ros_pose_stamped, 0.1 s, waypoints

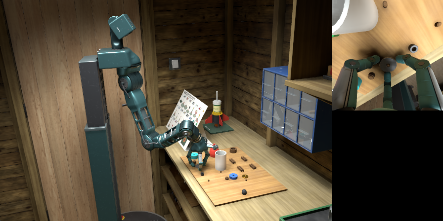R 403 -200 828, 0 0 -100, -89 -46 0, 45, tips 0 -30 152, 27 15 152, -27 15 152. Base. Camera 139 -1608 1627, 7 94 -32, 99 -9 -5
pose: {position: {x: 0.4032, y: -0.2004, z: 0.8279}, orientation: {x: 0.856, y: -0.518, z: -0.001, w: 0.002}}
gripper: {position: 0.0445}
thumb: {thumb_x: 0.0000, thumb_y: -0.0300, thumb_z: 0.1525}
index: {index_x: 0.0266, index_y: 0.0154, index_z: 0.1525}
middle: {middle_x: -0.0268, middle_y: 0.0155, middle_z: 0.1523}
base: {forward: 0.0000, left: 0.0000, turn_left: 0.000}

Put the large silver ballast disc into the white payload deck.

pose: {position: {x: 0.4030, y: -0.2004, z: 0.8283}, orientation: {x: 0.853, y: -0.522, z: 0.002, w: -0.002}}
gripper: {position: 0.0335}
thumb: {thumb_x: 0.0000, thumb_y: -0.0250, thumb_z: 0.1525}
index: {index_x: 0.0235, index_y: 0.0139, index_z: 0.1525}
middle: {middle_x: -0.0227, middle_y: 0.0131, middle_z: 0.1523}
base: {forward: -0.0002, left: 0.0000, turn_left: -0.001}
